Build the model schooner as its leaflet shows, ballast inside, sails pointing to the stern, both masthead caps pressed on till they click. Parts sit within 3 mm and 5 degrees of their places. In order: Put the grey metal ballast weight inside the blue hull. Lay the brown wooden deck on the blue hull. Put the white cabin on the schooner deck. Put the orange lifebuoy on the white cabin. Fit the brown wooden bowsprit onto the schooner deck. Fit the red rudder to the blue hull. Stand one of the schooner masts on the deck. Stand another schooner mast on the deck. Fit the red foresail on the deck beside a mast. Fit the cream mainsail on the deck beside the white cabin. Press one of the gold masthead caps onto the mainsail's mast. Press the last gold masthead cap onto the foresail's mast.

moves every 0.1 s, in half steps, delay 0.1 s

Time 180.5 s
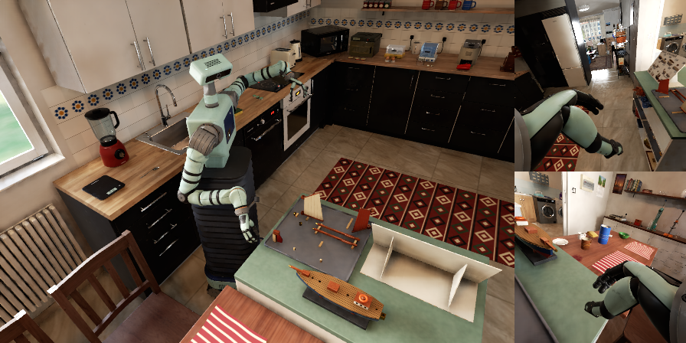C536 R483765483550585485472499404025t513520605i520558606m505559605e400743532 L546685690492582443401500514062t513498605i520423606m505423606e460675737

R580502525499512504500e591522482
R561492544498512499500e571518514
R538486557499512496500e547516541
R518490559500510494500e526510547
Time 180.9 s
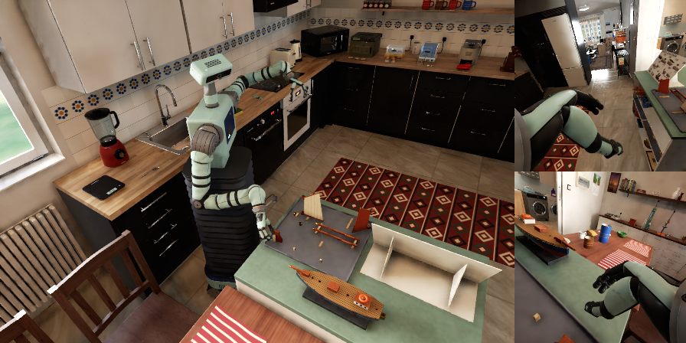C536 R499765490548585479463498407025t513520605i520558606m505559605e416747535 L546685690492582443401500514062t513498605i520423606m505423606e460675737

R507498553501508492500e510506539
R502508537500504494500
R501516522
R499516508501502498500
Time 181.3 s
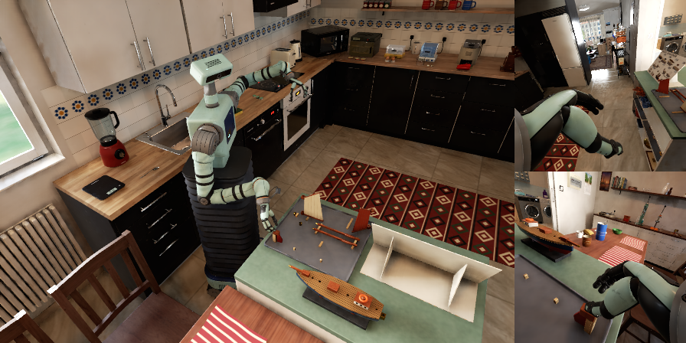C536 R501765500550583476458499409025t513520605i520558606m505559605e417748540 L546685690492582443401500514062t513498605i520423606m505423606e460675737

R498512499
hold
hold
hold
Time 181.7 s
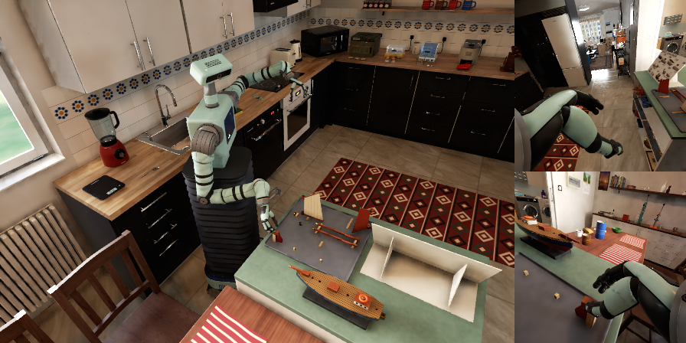C536 R501768501551583476457500410025t513520605i520558606m505559605e416748541 L546685690492582443401500514062t513498605i520423606m505423606e460675737

hold
hold
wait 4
R496506499501502503500t500498500i500503500m500502500
R496514501503504503500
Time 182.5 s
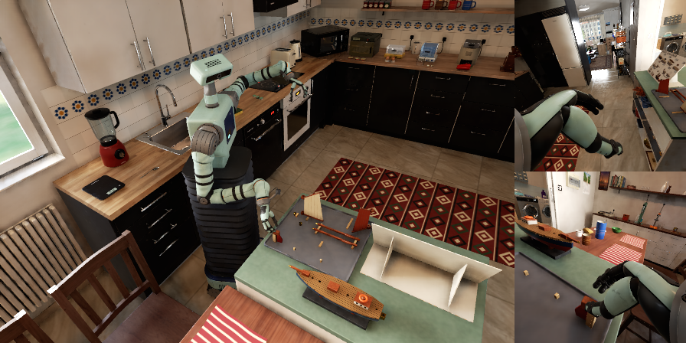C536 R501768501550583476457500410025t513520605i520558606m505559605e416748541 L546685690492582443401500514062t513498605i520423606m505423606e460675737

R501520498503504503500
R506524494
R506520494500502500500
R506512496
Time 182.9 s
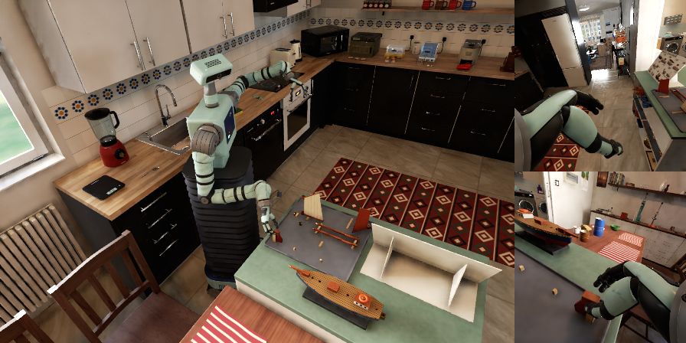C536 R501773501548584476455500411029t513519605i520561606m505560605e418748542 L546685690492582443401500514062t513498605i520423606m505423606e460675737

R503506497
hold
hold
hold
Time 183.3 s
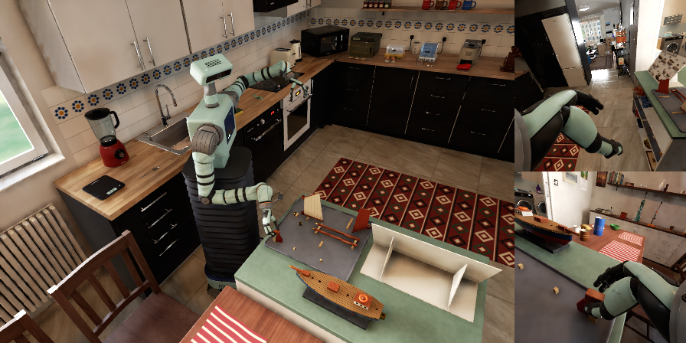C536 R502774501548584476455500411029t513519605i520561606m505560605e418748542 L546685690492582443401500514062t513498605i520423606m505423606e460675737

R501498498502500501500
hold
hold
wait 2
Rt501510500i499495500m498495501
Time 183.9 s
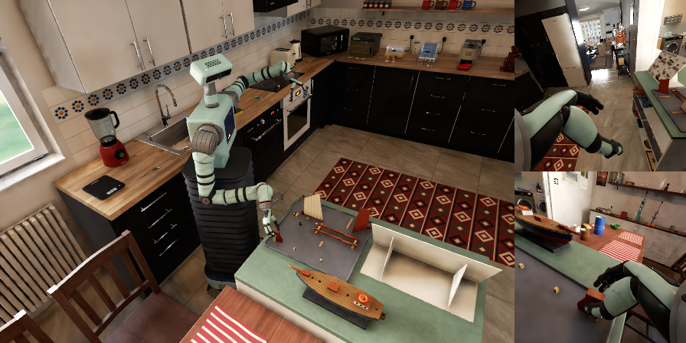C536 R502774501548584476455501411029t513519605i520561606m505560605e419748542 L546685690492582443401500514062t513498605i520423606m505423606e460675737

hold
Rt501510500i499495501m499495501
Ri499495500m500493500
Ri499494500m500493499
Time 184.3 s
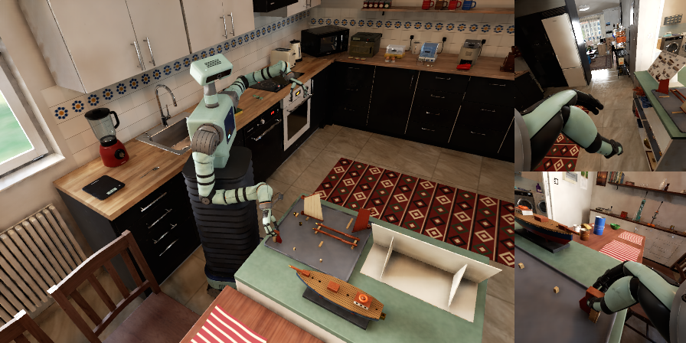C536 R502774501548584476455501411014t514528605i519556606m503555606e419748542 L546685690492582443401500514062t513498605i520423606m505423606e460675737

Rt500504499i499493499m500494499
Rt500507498i500493499m500494498
Ri500492498m500492497
Rt499509497m500491496
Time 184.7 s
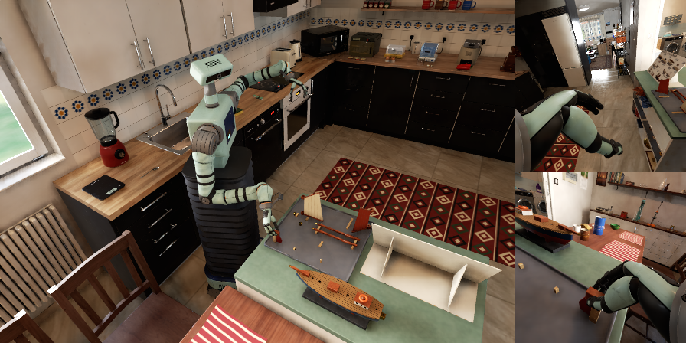C536 R502774501548584476455501411010t514528605i518551606m503550606e419748542 L546685690492582443401500514062t513498605i520423606m505423606e460675737

Rt499510497m500491496
Rt499512496m501490495
Rt499515495
hold
R498494499
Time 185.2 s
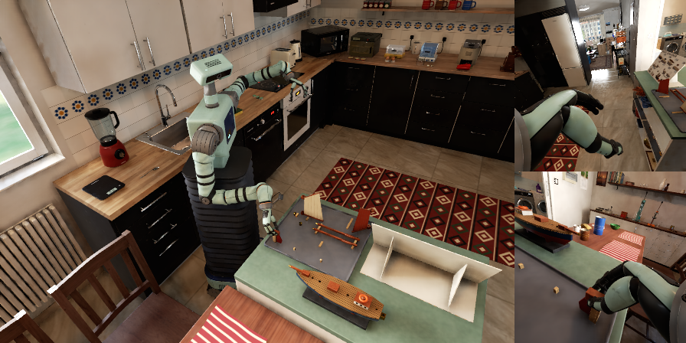C536 R502774501548584476455500411009t513528605i518550606m503549606e419748542 L546685690492582443401500514062t513498605i520423606m505423606e460675737

R498488499
R499480497e504500499
R501474498e506500500
R501470498e507500504
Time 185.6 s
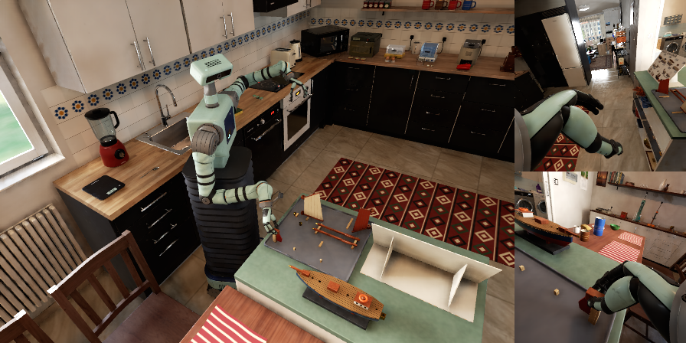C536 R502771501548584476455501411009t513528605i518550606m503549606e419748542 L546685690492582443401500514062t513498605i520423606m505423606e460675737

R497466495e509500505
R492462480500502500500e505500497
R487456464e504500489
R480452447e501500479
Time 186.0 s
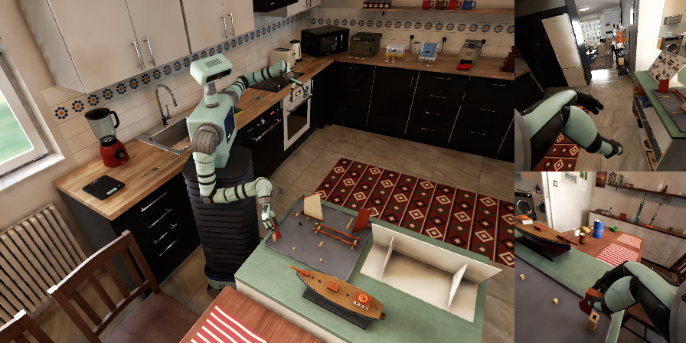C536 R501763497548584476454501411009t513528605i518550606m503549606e421748541 L546685690492582443401500514062t513498605i520423606m505423606e460675737

R474450434e500498470
R471448425e500498464
R469446418e497494446
R468446415e495490435
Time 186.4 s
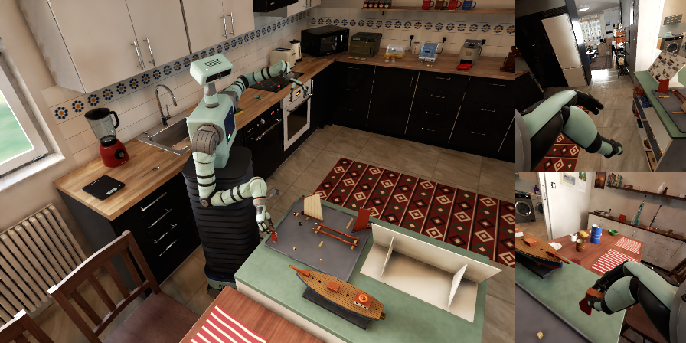C536 R496753483548584476454501411009t513528605i518550606m503549606e421748536 L546685690492582443401500514062t513498605i520423606m505423606e460675737

R466444414e500488443
R466442414e510490457
R466442414e515488456
R466442414e514484448
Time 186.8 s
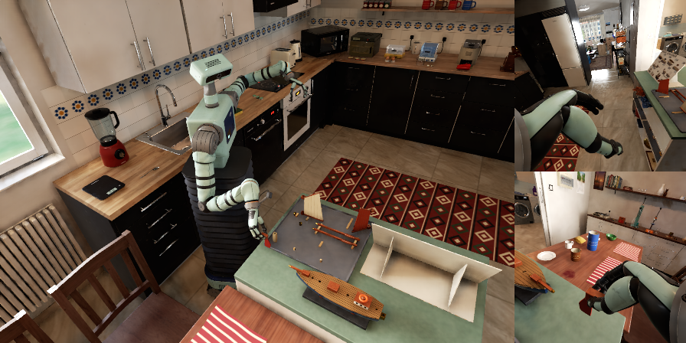C536 R489741465548584476454501411009t513528605i518550606m503549606e421746524 L546685690492582443401500514062t513498605i520423606m505423606e460675737

R468442415e513480443
R466442414e510476440
R466442414e508470439
R466444414e506466439
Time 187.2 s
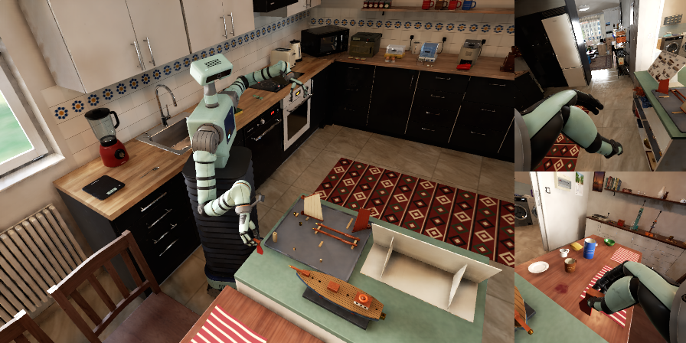C536 R480727444548585476454501411009t513528605i518550606m503549606e425740508 L546685690492582443401500514062t513498605i520423606m505423606e460675737

R466442414e502462437
R465442416e500458439
R467442417e497454440
R469446422e495452446
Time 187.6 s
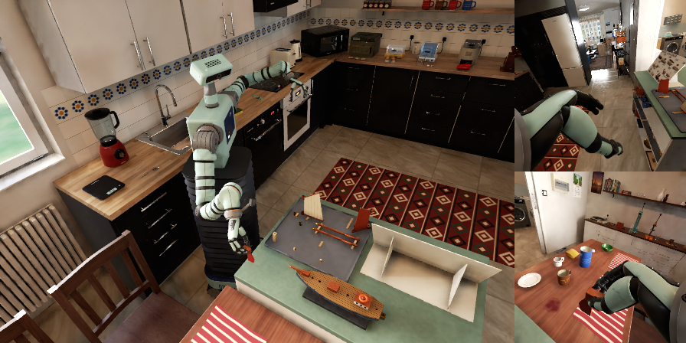C536 R473715425548584477454501411009t513528605i518550606m503549606e425730494 L546685690492582443401500514062t513498605i520423606m505423606e460675737

R470450426e495452452
R473456436e493456459
R478462446
R483470458
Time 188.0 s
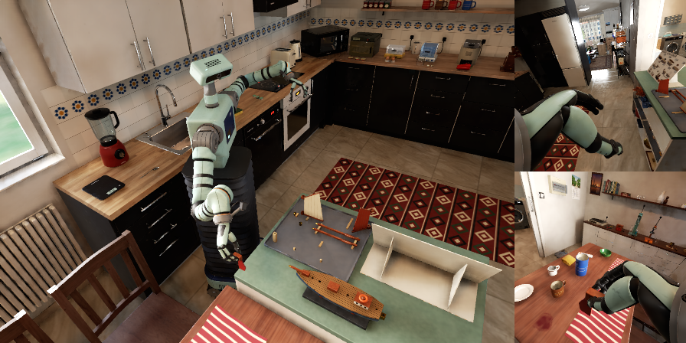C536 R467706410548584477454501411009t513528605i518550606m503549606e425720485 L546685690492582443401500514062t513498605i520423606m505423606e460675737

R488476468
R491482478
R494490487
R497494495
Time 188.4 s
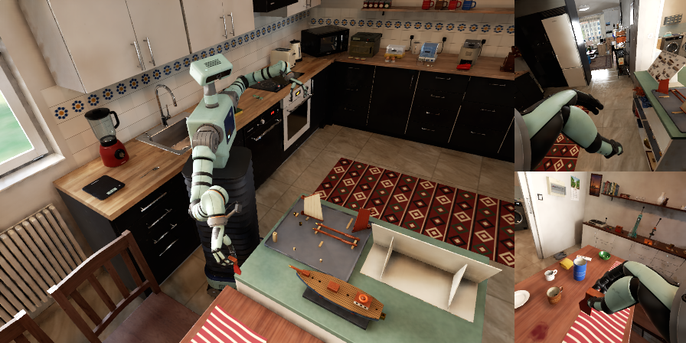C536 R465702405548584476454501411009t513528605i518550606m503549606e424716482 L546685690492582443401500514062t513498605i520423606m505423606e460675737

hold
hold
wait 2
R499498504
hold
